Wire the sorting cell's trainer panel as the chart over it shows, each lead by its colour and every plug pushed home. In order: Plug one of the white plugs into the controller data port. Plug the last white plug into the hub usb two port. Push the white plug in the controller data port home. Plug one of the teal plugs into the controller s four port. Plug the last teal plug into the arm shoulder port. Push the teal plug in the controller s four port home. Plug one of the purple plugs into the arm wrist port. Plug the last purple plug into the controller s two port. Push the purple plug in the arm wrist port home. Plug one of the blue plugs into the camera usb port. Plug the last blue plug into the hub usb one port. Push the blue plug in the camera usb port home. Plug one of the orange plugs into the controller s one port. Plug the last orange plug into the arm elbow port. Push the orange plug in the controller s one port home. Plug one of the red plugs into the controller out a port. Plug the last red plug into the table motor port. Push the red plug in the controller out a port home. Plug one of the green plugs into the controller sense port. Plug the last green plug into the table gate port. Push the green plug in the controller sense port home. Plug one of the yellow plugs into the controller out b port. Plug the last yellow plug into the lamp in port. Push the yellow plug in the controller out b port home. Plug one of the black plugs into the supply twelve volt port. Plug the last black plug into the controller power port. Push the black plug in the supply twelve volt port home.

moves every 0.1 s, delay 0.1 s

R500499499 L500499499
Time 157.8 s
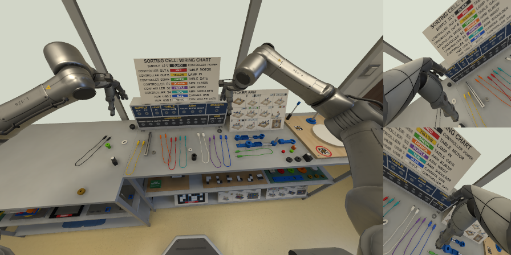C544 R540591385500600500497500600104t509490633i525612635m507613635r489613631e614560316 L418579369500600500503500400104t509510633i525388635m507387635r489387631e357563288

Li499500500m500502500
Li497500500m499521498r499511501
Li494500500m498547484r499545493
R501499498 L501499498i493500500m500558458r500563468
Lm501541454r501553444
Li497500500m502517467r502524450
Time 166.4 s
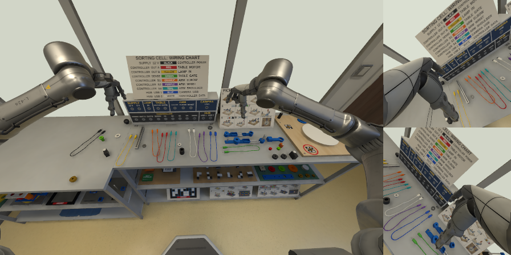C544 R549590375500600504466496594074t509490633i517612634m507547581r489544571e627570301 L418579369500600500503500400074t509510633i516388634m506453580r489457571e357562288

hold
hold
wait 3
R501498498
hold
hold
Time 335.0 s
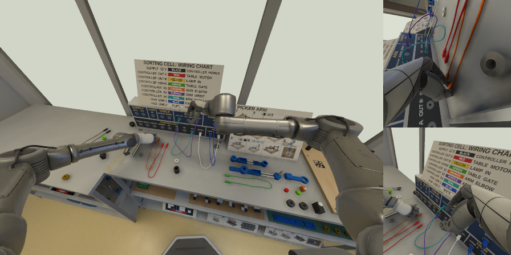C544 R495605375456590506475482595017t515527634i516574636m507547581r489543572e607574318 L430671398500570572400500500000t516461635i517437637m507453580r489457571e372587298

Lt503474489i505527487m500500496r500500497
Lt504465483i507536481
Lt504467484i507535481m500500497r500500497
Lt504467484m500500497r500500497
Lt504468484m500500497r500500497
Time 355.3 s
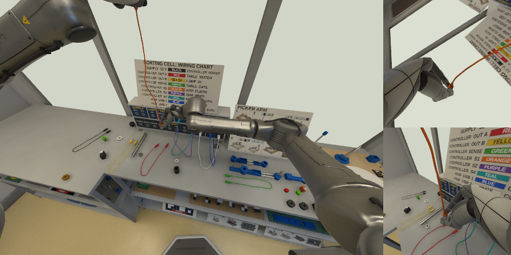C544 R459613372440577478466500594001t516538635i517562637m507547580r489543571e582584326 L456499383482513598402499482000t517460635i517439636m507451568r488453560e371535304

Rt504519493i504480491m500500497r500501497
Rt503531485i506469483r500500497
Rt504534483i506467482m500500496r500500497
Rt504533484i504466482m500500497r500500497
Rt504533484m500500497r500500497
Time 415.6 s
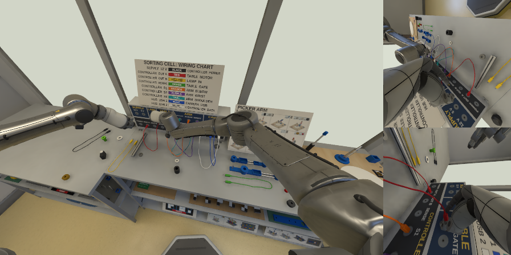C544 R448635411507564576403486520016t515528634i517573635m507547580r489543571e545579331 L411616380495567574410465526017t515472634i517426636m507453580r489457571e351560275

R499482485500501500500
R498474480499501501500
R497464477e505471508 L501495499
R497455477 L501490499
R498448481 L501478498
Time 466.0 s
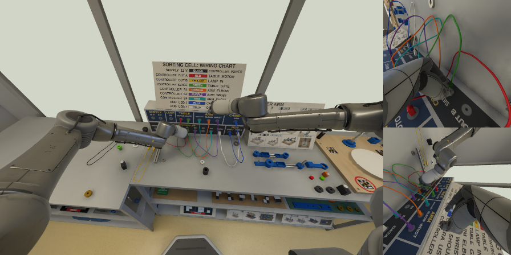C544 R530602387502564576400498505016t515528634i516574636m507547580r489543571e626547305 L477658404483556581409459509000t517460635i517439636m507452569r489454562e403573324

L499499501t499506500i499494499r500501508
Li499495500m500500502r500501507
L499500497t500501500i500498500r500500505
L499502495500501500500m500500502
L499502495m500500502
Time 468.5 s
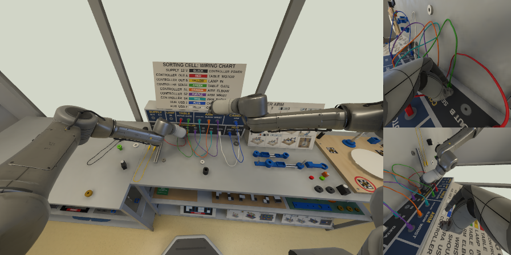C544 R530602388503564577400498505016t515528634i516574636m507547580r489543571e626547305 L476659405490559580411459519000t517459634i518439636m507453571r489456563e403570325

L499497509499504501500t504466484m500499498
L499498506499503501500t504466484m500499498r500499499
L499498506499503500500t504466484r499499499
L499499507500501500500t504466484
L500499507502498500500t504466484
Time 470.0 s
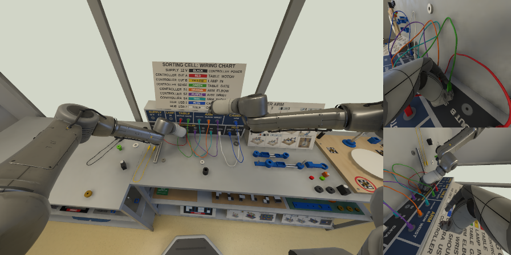C544 R530602387502564577400498505016t515528634i516574636m507547580r489543571e626547305 L477659406490560580411459520013t516468633i516426635m507453580r490457572e404568325

L499499500502496500500t498512502i500501500
L500500498504492500500t498512502r499500501
L500500498504492499500t498510502r500500499
L500499498r500500498
Lt500501501r500500498
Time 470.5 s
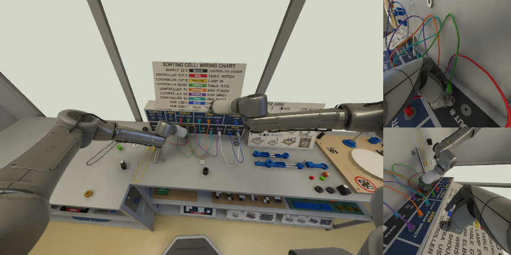C544 R530603387502564576400498505016t515528634i516574636m507547580r489543571e626547305 L477659405484557581409459510025t513481635i516427635m507453580r489457573e403573324

Lt501494500
Lt502492499r500500499
L501497497500500501500t502492499
L502494493499499501500
L504488487497498501500
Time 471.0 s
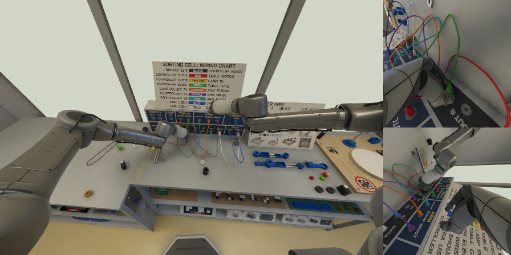C544 R530603387503564576400498505016t515528634i516574636m507547580r489543571e626547304 L477658404483556581410458510017t515473634i516427635m507453580r489457571e403572324

L506484481495497501500
L506477475495497502500
L504471471495497502500
L501464469
L499457470
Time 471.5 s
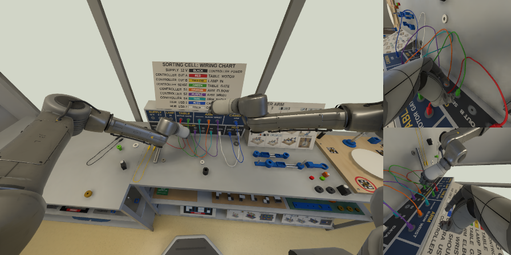C544 R530603387502564576400498505016t515528634i516574636m507547580r489543571e626547304 L479648393478561576410457509016t515472634i516427635m507453580r489457571e402560325

L497452472
L497450474e491455495
L498448478
L499447482
R500499499 L499447488
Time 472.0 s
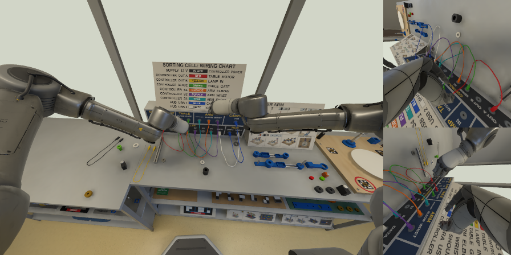C544 R530603387502564576400498505016t515528634i516574636m507547580r489543571e626547305 L478623380478562576410457509016t515472634i516427635m507453580r489457571e395540323

L499449493
L499458497
L500470499
L499483500
hold
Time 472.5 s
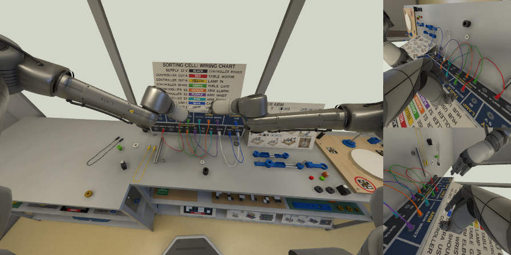C544 R530603387502564576400498505016t515528634i516574636m507547580r489543571e626547305 L478602378478562575410457509016t515472634i516427635m507453580r489457571e394519318

R499498499 L499498499
hold
hold
hold
B500502502
B499512509
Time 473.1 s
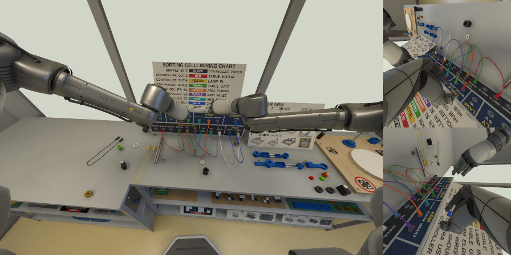C544 R530602387503564576400498505016t515528634i516574636m507547580r489543571e626547305 L478602378478562575410457509016t515472634i516427635m507453580r489457571e394519317

B497527521
B495541533
B494550540
B494551541
B495545536
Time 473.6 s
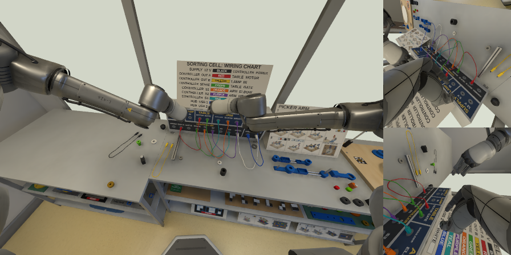C544 R530602387503564576400498505016t515528634i516574636m507547580r489543571e627547305 L478602378478562575410457509016t515472634i516427635m507453580r489457571e394519317

R507500498500500500500 B497531525
R510501499 B499514512
hold
hold
hold
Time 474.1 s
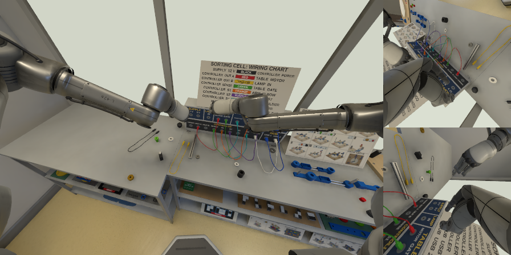C544 R531603387503565576400498505016t515528634i516574636m507547580r489543571e626547304 L479602378478562575410456509016t515472634i516427635m507453580r489457571e394519318

hold
hold
hold
hold
hold
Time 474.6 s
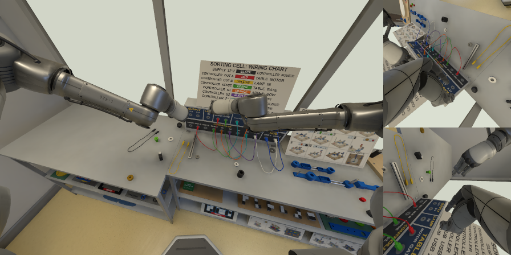C544 R530603387503564576400498505016t515528634i516574636m507547580r489543571e627547305 L478602378478562575410457509016t515472634i516427635m507453580r489457571e395519317

hold
hold
R495501498t500501500i500498500 L496500499498498498500t500501500i500499500
R490504498500501500500t501507498i501492498m500500499r500500499 L494502500496497497500
R485509499500502500500t500501500i500497500m500500501r501500500 L492505502493494495500
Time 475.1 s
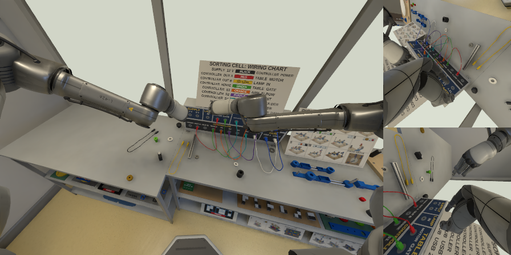C544 R529603387503564576400498505015t515528634i516573636m507547580r489543571e626547305 L478602378477564574410458508017t515472634i517426635m507453580r489457571e394519317

R480513499500503500500t500503499i500496499m500500501r500500499 L490507504490491493500
R477516499500504500500t500508498i501492498m500500498r500500498 L487508505488490491500
R474516499501504500500t500499500i499500500m500501500r499500500 L486509504488489490500
R474516498501504500500t499497501i499504501m500500501r500500501 L485509504488489490500
R474516498501503499500t499495502 L485509504487489490500
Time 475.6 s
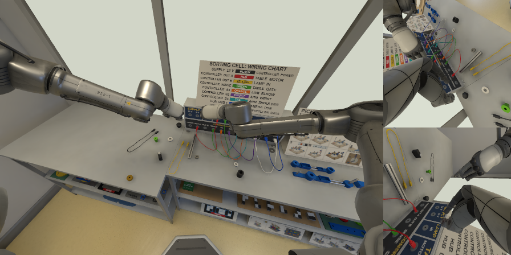C544 R519611387507564576401498511007t516534633i517566635m507547579r489543570e619556312 L472608380477579556404472500018t515473634i517426635m507453580r489457571e391519316

R475516498500503499500 L486509505487489490500
R475517499500504500500 L486509505487489491500
R475517499501504500500 L486509504487489491500
R475516498501503500500m500500499e474520512 L486509504487489491500
R475516498501503500500e474518511 L485510505488489491500
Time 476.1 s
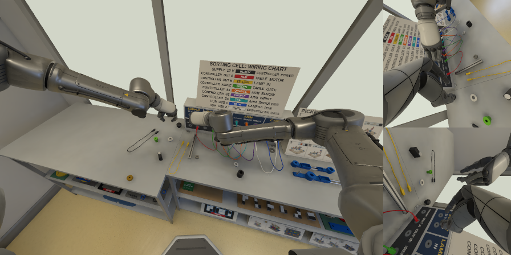C544 R506620387513564576402499517012t515530635i516570635m507547581r489543571e607568319 L465613382483593531402487485018t515473634i517426635m507453580r489457571e391518315

R475516499501503500500 L485510505488489491500
R475517498500504500500 L486511504487489491500
R474516498500504500500 L486511503487489490500
R474517499500503500500 L485511503487489490500
R475517498501503500500 L485510504487489491500
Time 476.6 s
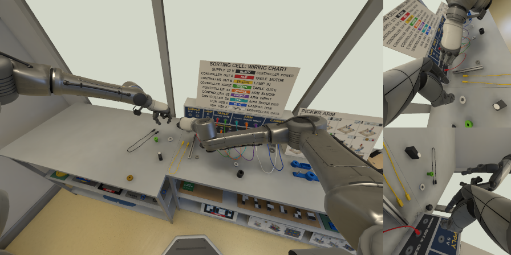C544 R493629387517564575403499524012t515530635i516570635m507547580r489543571e594578324 L458620384496600507405499468018t515473634i517426635m507453580r489457571e387525315

R476517498501504500500 L486510504487489491500
R477517498501503500500e471517503 L486510504487489491500
R481521499500502500500e475516501 L487510504488490492500
R486526499500502500500e479520497 L488509503490491493500
R493533499e485524493 L490508502492492494500
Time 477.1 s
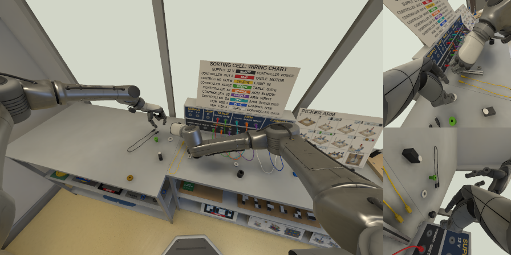C544 R482640387522564574404499529012t515530635i516570635m507547580r489543571e580587325 L452625386513598485413504450018t515473634i517426635m507453580r489457571e382539314

R498537499e489525490 L492506502493493494500
R500538499e491525489 L494505502493494495500
R500536499e491523489 L495504501494495496500
R501528499 L496504500496497497500
R501518498 L497502500497498498500
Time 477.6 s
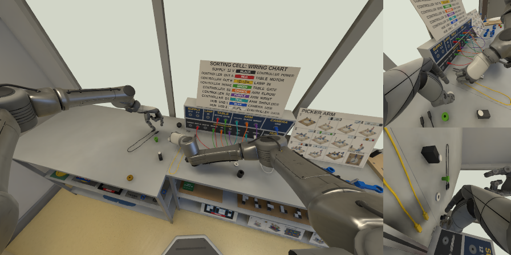C544 R480659387523564574405499530012t515530635i516570635m507547580r489543571e574599321 L448628387524594475420505440018t515473634i517426635m507453580r489457571e381547313

R501508499
hold
hold
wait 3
R502498499
hold
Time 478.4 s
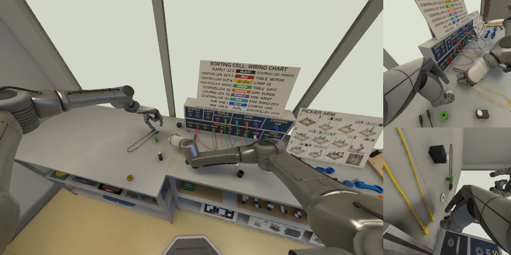C544 R480662387522564574405499530012t515530635i516570635m507547580r489543571e573603319 L447629387525593474421504439018t515473634i517426635m507453580r489457571e381548314

hold
hold
R503503501500501500500
R504509502500502500500
R505514503500502499500
R505516504500502499500
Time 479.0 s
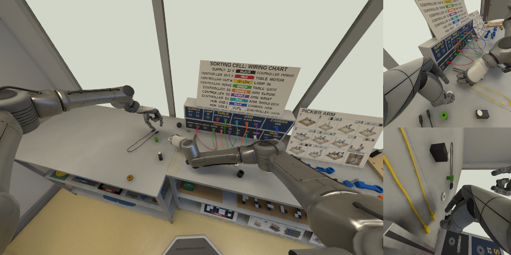C544 R481664388523564573405499531012t515530635i516570635m507547580r489543571e573604318 L447629387525593474421504439018t515473634i517426635m507453580r489457571e381548314

R504515503
R502513501500501500500
R501509500
R501506500
R501503500
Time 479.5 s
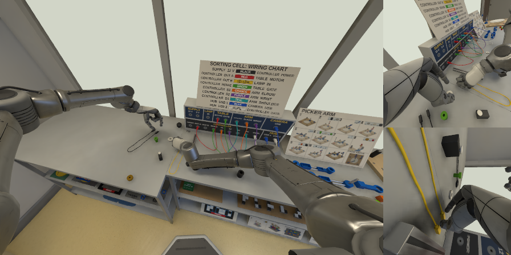C544 R482671390526564573406500533012t515530635i516570635m507547580r489543571e570608316 L447629387525593474421504439018t515473634i517426635m507453580r489457571e381548314

hold
hold
Rt500503500i500499500
Rt501506500i500496500
hold
Rt501507499i500495500
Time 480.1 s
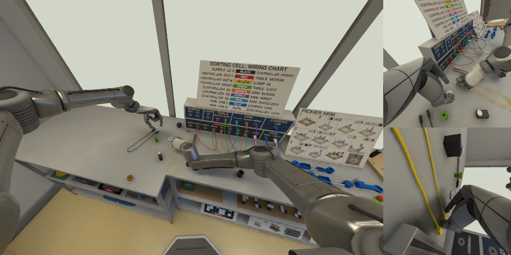C544 R482672390526563573406500533011t515531635i516569635m507547580r489543571e569609316 L447629387525593474421504439018t515473634i517426635m507453580r489457571e381548314

Rt501508499i501494500
Ri501494500
Rt501506500i501493500
Rt501505500i501492500
Rt501506500i501491499
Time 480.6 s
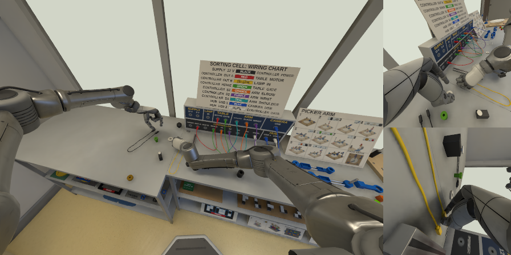C544 R482672390526563573406500533001t516538635i517564637m507547580r489543571e569608316 L447629387525593474421504439018t515473634i517426635m507453580r489457571e381548314

Rt501504499i501494498
Rt502516494i503483493m500500499r500500499
Rt503528488i505472487m500500496r500500497
Rt505536482i508464481
Rt504535483m500500497r500500497
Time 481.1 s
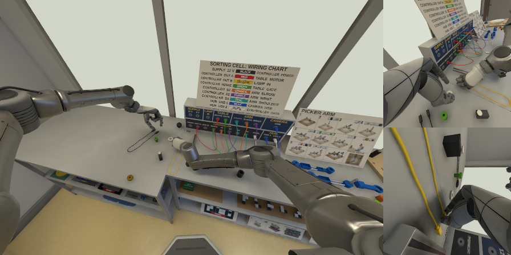C544 R482672390526563573406500533000t517540635i517561636m507547577r489543569e569608316 L447629387525593474421504439018t515473634i517426635m507453580r489457571e381548314

Rt504534483i507464481m500500497r500500497
Rt504533484m500500497r500500497
Rt504533484m500500497r500500497
R502501499t504533484m500500497r500501497
R502495499t504533484m500500497r500501497e500494504
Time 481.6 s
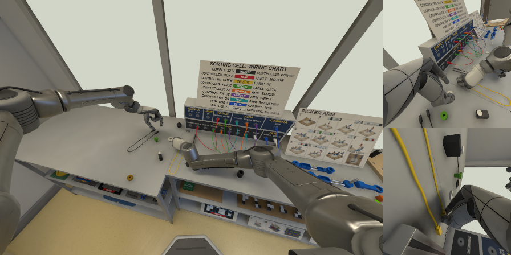C544 R482672390526563573406500533000t517541634i517561636m507547573r489544565e570608316 L447629387525593474421504439018t515473634i517426635m507453580r489457571e381548314

R502488499t504533484m500500497r500501497e503489507
R501475500t503530486i506467484m500500497
R500465499500500501500t502522491i504475489m500500497r500501498
R500457500t501517494i503479492m500501498
R500456499t502516495i503481493r500501499e507474514
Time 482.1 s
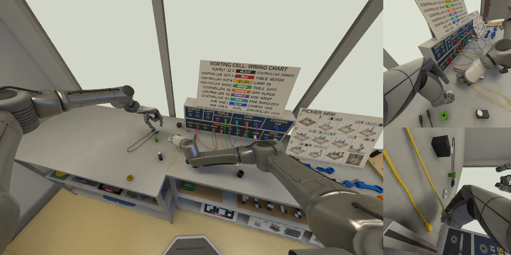C544 R482663390525564573406500533000t517541634i518561636m507547569r489545561e572603319 L447629387525593474421504439018t515473634i517426635m507453580r489457571e381548313

R498457495t502520493i504478491r500501499e504475513
R496460489502501499500t503524490i505475489e501480510
R492464478504502498500t503527489i502472487e496488507
R489467466505503497500t504530486i502469484e490494505
R486470458505504497500t505533484i506466482e483499504
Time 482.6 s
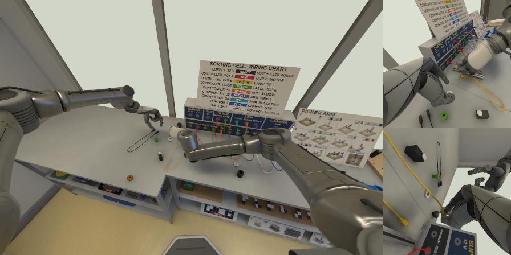C544 R480642386526562574406499534000t517540635i518561636m507548568r489546560e575592324 L447629387525593474421504439018t515473634i517426635m507453580r489457571e381548313

R485471457506505496500t505535483i507465481e478502503 L501499499500499500500
R488468464507505496500t505534484i507465482e476499504 L502500500499499499500
R492463475507505496500t505534484e478492507 L504501501498498498500
R498456490507505496500t505534484e483485509 L506503502496498497500
R503451501507506495500t505534483e487477511 L507504504495497497500
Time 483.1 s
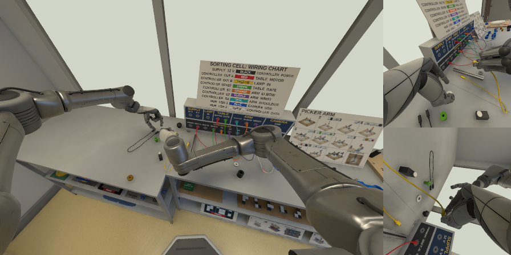C544 R474625368535552578408501540000t517540635i517561636m507548568r489546560e567591327 L448629388527592473422505438018t515473634i517426635m507453580r489457571e381549314

R506447508507506495500t505534483e490472512 L508503505495497497500
R506446509506505496500t505534484e492471511 L508504504495497496500
R506445510507505496500t504531486i506467484e492471510 L508504504494496496500
R506445509507505496500t504527488i506470486e492470509 L508504504494496496500
R506447509507505496500t503523491i504475489e494468508 L508504504495497496500e511518506
